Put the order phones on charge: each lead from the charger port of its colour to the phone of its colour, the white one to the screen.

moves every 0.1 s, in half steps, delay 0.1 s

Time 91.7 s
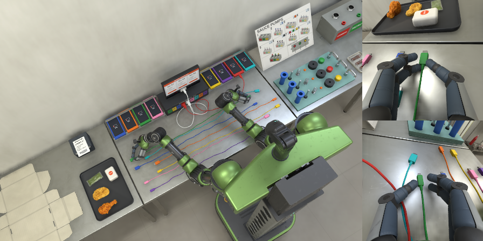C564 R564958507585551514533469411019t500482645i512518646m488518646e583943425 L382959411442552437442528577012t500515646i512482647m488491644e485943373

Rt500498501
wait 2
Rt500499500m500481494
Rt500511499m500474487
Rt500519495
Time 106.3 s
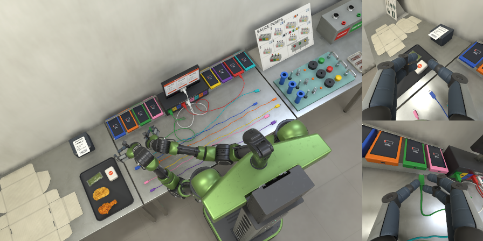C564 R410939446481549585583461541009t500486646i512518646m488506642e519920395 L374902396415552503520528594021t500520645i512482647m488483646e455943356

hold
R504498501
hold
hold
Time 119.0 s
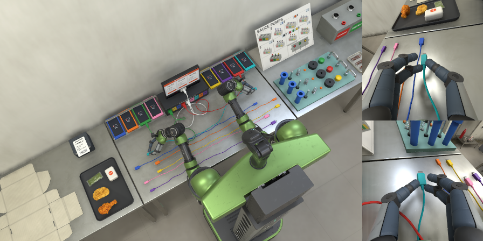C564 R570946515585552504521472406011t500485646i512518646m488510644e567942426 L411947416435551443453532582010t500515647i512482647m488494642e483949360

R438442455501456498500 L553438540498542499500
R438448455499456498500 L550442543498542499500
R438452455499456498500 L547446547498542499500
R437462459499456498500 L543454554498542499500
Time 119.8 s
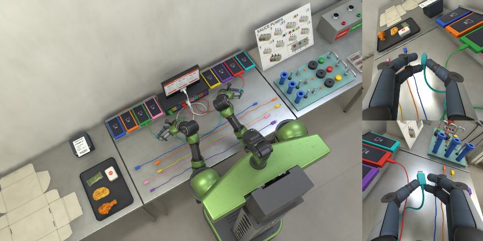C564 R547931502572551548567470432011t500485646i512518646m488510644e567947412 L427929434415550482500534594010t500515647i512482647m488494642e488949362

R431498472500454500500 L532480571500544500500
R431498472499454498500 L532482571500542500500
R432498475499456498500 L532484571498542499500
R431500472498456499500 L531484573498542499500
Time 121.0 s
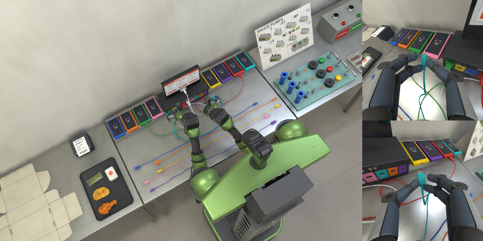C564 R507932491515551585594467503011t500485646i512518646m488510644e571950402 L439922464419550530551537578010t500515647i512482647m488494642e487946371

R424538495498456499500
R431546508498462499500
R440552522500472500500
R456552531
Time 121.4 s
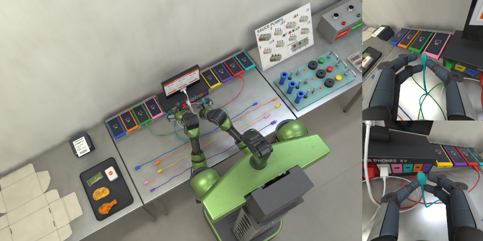C564 R493939490493551586590466528011t500485646i512518646m488510644e571950402 L439922464419550530551536578010t500515647i512482647m488494642e487946371

R472544534
R486526521
R495512509
hold
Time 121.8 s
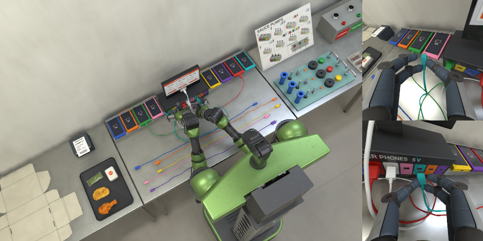C564 R487947496487551585588466533011t500485646i512518646m488510644e570950404 L439923464419550530551536578010t500515647i512482647m488494642e487946371

hold
hold
R501500504499496502500
R501500511501496504500
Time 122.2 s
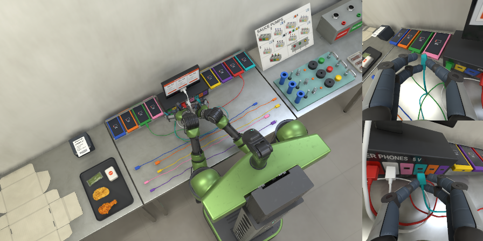C564 R487947496487551585588467533011t500485646i512518646m488510644e570950404 L439922464419550530551536578010t500515647i512482647m488494642e487946371

R500500515501496504500
R497500510
R496498505
R497498503
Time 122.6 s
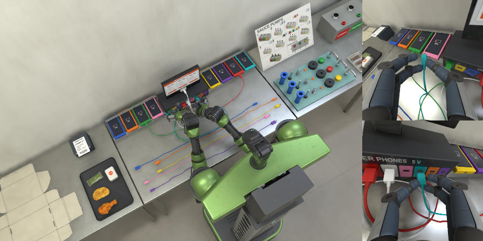C564 R486948498484550585588468535011t500485646i512518646m488510644e570949405 L439923464419550530551536578010t500515647i512482647m488494642e487946371

R499498504
R501498504
R500498506
R498500508
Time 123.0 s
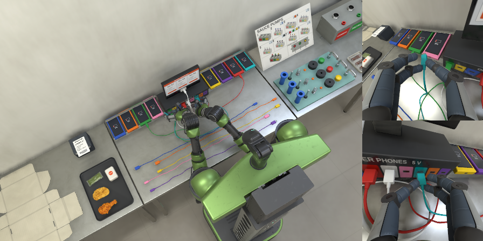C564 R486947498484550585588468535011t500485646i512518646m488510644e570949405 L439922464419550530551536578010t500515647i512482647m488494642e487946371

hold
hold
hold
R495498511
R494498515
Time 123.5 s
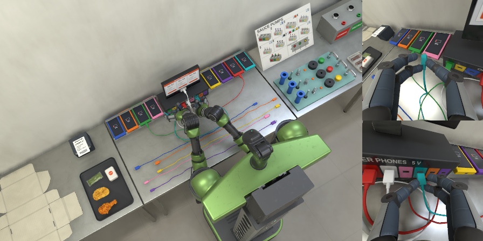C564 R486948499484550585588468535011t500485646i512518646m488510644e569949405 L439922464419550530551536578010t500515647i512482647m488494642e487946371

R493498519
R490498520
R493500519
hold
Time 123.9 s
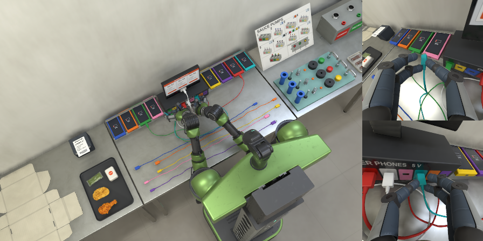C564 R485947500484551585588468535011t500485646i512518646m488510643e568949407 L439922464419550530551536578010t500515647i512482647m488494642e487946371

hold
hold
R498500506t500508498m500484492
R502500501t500501500m500499500
R502500499t500498500i500502500m500501500
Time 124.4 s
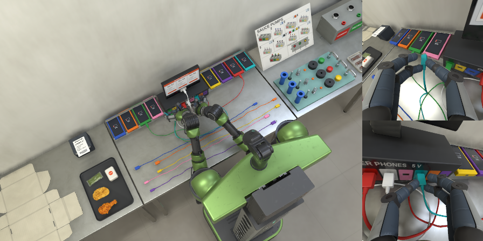C564 R485947500484551585588468535012t500485646i512518646m488510643e568949407 L439922464419550530551536578010t500515647i512482647m488494642e487946371

R503496497t500497500i500503500m500503500
R507480490i500502500
R518460482i500498500 L507496498500502500500
R544444477500502500500m500499500 L524488505500504500500
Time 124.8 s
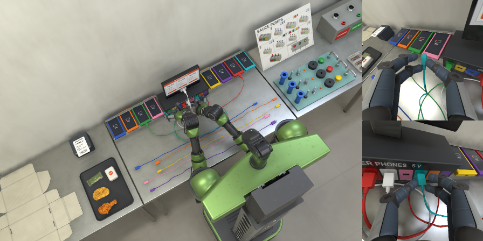C564 R485947500484550585588468535017t500482647i512520646m488512643e569949406 L439923464419550530551536578010t500515647i512482647m488494642e487946371

R572436481499506502500t500498499i500498500m500501501 L546478513500506500500
R595436487499508502500m500503502 L576468526500510500500
R605440494499510502500t500499499m500505502 L597464533500512500500
R612444502500510500500m500504502 L609470541500514500500
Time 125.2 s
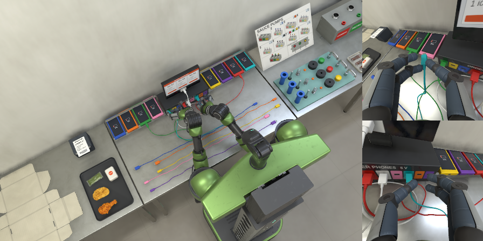C564 R496936497486550585589469533017t500481646i512517646m488513644e572950404 L446920466420550533554536576010t500515647i512482647m488494642e489945373

R616450510500512500500 L611476548500516500500
R616454516500512500500m500502501 L612488552500516500500
R617458520500514500500 L611494554500516500500
R616460524498512501500 L611498554501516498500
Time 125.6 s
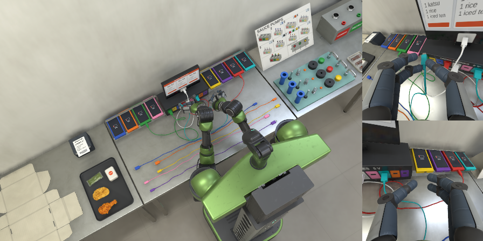C564 R516927498491550586591470528019t500481646i512517646m488517646e577951404 L465915475423550540560537571010t500515647i512482647m488494642e495942379

R616462524498512501500 L611498554501518498500
R616462524500512500500 L611498554501518498500
R616462524500514500500 L610498554500516500500
R616460524500514500500 L610498554500516500500
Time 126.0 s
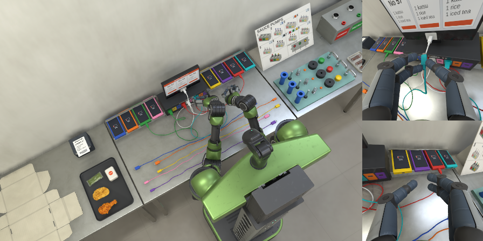C564 R537921502496551586593471522020t500481645i512517646m488517646e581951406 L485915485428550547567537564010t500515647i512482647m488494642e503939384

R616460524500514500500 L610498554502516501500
R616460524500512500500 L610500554501518498500
R616462524499512502500 L610504554501518498500
R616460524499512502500 L607514555501518498500
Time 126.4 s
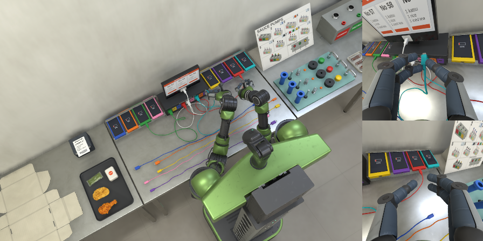C564 R558914507503552586595471515020t500481645i512517646m488517646e585950412 L505915495432550554573537558010t500515647i512482647m488494642e510934390

R616460524500512500500 L603530554500516500500
R614460524500512500500 L592550551502514501500
R610464523500512500500 L582568548502514501500
R593470518500510500500 L571584543501512498500
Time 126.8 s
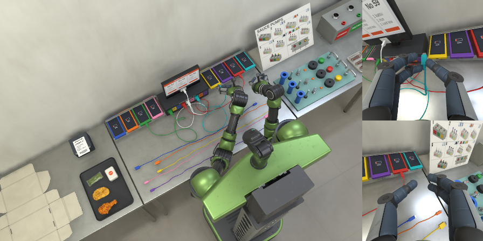C564 R579908512508552585596472508020t500481645i512517646m488517646e591947420 L524920505437550560578537551010t500515647i512482647m488494642e517929394

R569476513500508500500 L559588540501512498500
R540484507500506500500 L548578530
L533560522500506500500
L518534511500504500500
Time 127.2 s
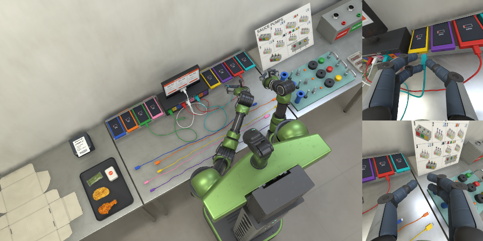C564 R593903515512552584596473503020t500481645i512517646m488518646e597945426 L536935513441550564581537546010t500515647i512482647m488494642e520927394

hold
hold
hold
L499498498
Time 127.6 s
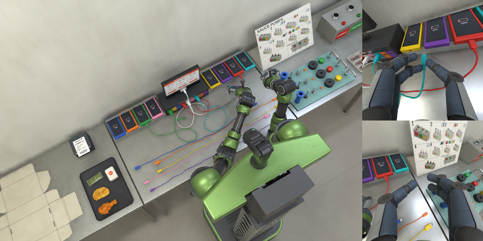C564 R594903515512552584596473503020t500481645i512517646m488518646e597944426 L538940515442550565582537544010t500515647i512482647m488494642e521926395

hold
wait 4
B500497500
B500487500
L501498498 B500474499
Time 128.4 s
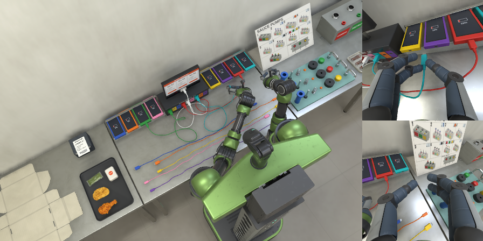C564 R594903515513552584596472503020t500481645i512517646m488518646e597944427 L539939515443550565582536544010t500515647i512482647m488494642e521926395

B501462498
B501453498
B501448499
R501498498 B500447499
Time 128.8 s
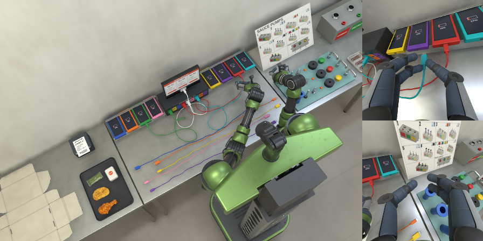C564 R610903523513552584596473502020t500481645i512517646m488518646e611944434 L555940524443550565582537544010t500515647i512482647m488494642e534926402

B500451498
B500459498
B501469499
L493496496 B500482499
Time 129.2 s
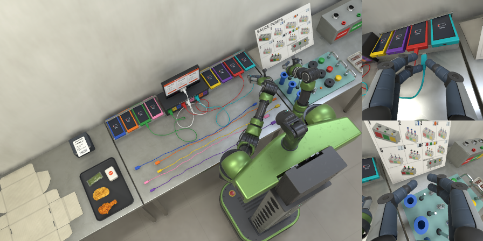C564 R630903533513552584596473502020t500481645i512517646m488518646e630944444 L574940533443550565582537543010t500515647i512482647m488494642e553926412

hold
hold
hold
hold
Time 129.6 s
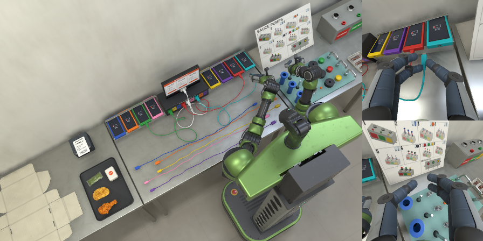C564 R631903533513552584596472502020t500481645i512517646m488518646e634944446 L575939534443550565582536543010t500515647i512482647m488494642e557927414

hold
hold
hold
hold
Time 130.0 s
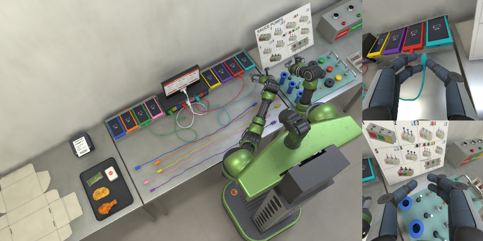C564 R632903534513552584596473502020t500481645i512517646m488518646e634944446 L576940535443550565582537543010t500515647i512482647m488494642e558926415

hold
hold
hold
L518498511
L534502528
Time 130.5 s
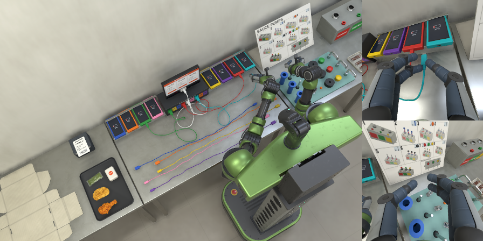C564 R631903534513552584596473502020t500481645i512517646m488518646e634944446 L576939535443550565582537543010t500515647i512482647m488494642e558926415

L535516545
L523532552
L503538547
L492536537
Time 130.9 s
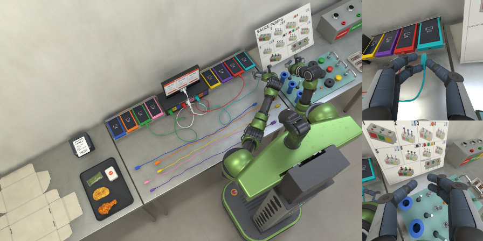C564 R632903534513552584596473502020t500481645i512517646m488518646e634944446 L581942542443550565582537544010t500515647i512482647m488494642e561919420

L488522520
L492510508
hold
L499498498
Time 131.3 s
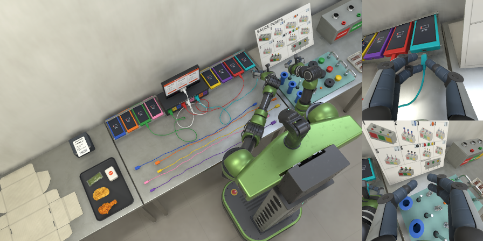C564 R631903534513552584596473502020t500481645i512517646m488518646e634944446 L580947547443550565582537543010t500515647i512482647m488494642e561915424

hold
L499498498502500499500
L496498501503504497500
L490498506503506497500
L490498507503506497500
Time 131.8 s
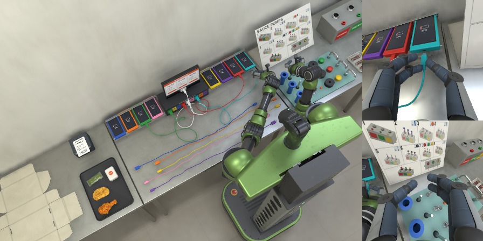C564 R632903534513552584596473502020t500481645i512517646m488518646e634944446 L580947547444550566583536543010t500515647i512482647m488494642e561915424

L492498508
L495500505
L494498500
L496498501
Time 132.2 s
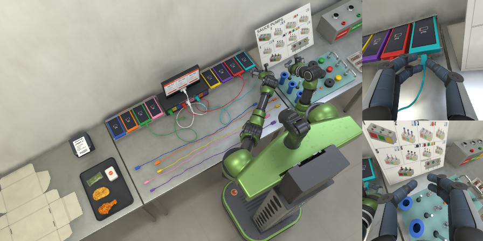C564 R631903534513552584596473502020t500481645i512517646m488518646e634944446 L579948549446550568584534541010t500515647i512482647m488494642e559916424

L495498503
L493498504
L490498506
hold
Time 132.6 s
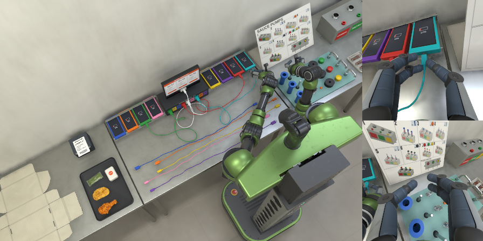C564 R632903534513552584596473502020t500481645i512517646m488518646e634944446 L578948549447550568584534541010t500515647i512482647m488494642e559916424

L491498504
hold
hold
hold
